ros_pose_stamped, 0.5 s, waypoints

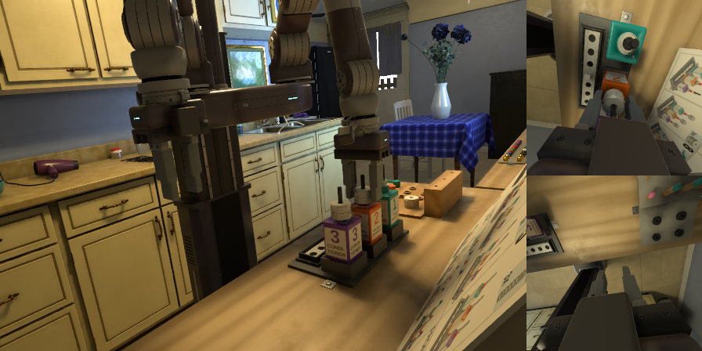R 285 -374 228, -1 1 -100, 1 -100 -1, 30. L 391 -31 132, 0 0 -100, 100 3 0, 43. Base. Camera 715 -634 347, -69 69 -23, 72 68 -11
right_pose: {position: {x: 0.2848, y: -0.3742, z: 0.2284}, orientation: {x: -1.000, y: -0.007, z: 0.004, w: 0.004}}
right_gripper: {position: 0.0301}
left_pose: {position: {x: 0.3905, y: -0.0306, z: 0.1323}, orientation: {x: 0.697, y: 0.717, z: 0.002, w: 0.000}}
left_gripper: {position: 0.0431}
base: {forward: 0.0000, left: 0.0000, turn_left: 0.000}

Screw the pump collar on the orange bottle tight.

right_pose: {position: {x: 0.2848, y: -0.3742, z: 0.2284}, orientation: {x: -1.000, y: -0.007, z: 0.004, w: 0.003}}
left_pose: {position: {x: 0.3906, y: -0.0310, z: 0.1324}, orientation: {x: 0.433, y: 0.901, z: 0.002, w: 0.000}}
left_gripper: {position: 0.0320}
